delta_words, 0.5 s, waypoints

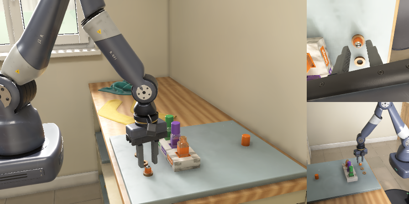R -25 434 772, 1 100 1, -88 1 -47, 34. Base. Camera 497, -1 31 95, 100 2 0

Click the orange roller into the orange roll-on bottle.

R down 23 tipaway 1 close 34 B500500500
